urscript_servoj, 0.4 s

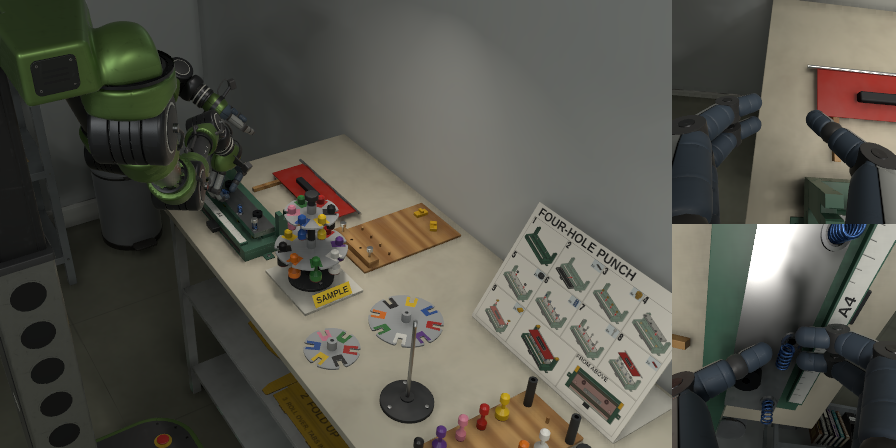R joints -57 37 49 -24 -57 -138, 466 304 858, -4 -2 -100, -92 -39 4, 18, tips 0 -18 129, 12 17 130, -12 17 130. L joints 41 17 86 58 -98 43, 606 472 946, 70 0 -71, 0 -100 0, 40, tips 0 29 146, 12 -28 146, -12 -28 147. Torso joints 675. Base. Camera -256 -1315 2038, 45 68 -58, 84 -53 2
servoj([-0.9906, 0.6532, 0.8625, -0.4216, -0.9890, -2.4146]) # right
rq_move(218) # right
set_thumb([0.000, -0.018, 0.129]) # right
set_index([0.012, 0.017, 0.130]) # right
set_middle([-0.012, 0.017, 0.130]) # right
servoj([0.7174, 0.2893, 1.5011, 1.0085, -1.7037, 0.7452]) # left
rq_move(174) # left
set_thumb([0.000, 0.029, 0.146]) # left
set_index([0.012, -0.028, 0.146]) # left
set_middle([-0.012, -0.028, 0.147]) # left
set_torso([0.675])
set_base([0.000, 0.000, 0.0000])

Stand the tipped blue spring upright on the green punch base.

servoj([-0.9923, 0.6539, 0.8648, -0.4212, -0.9927, -2.4143]) # right
rq_move(246) # right
set_thumb([0.000, -0.011, 0.129]) # right
set_index([0.012, 0.010, 0.130]) # right
set_middle([-0.012, 0.010, 0.130]) # right
rq_move(175) # left
set_index([0.012, -0.027, 0.147]) # left
set_base([0.000, 0.000, 0.0005])
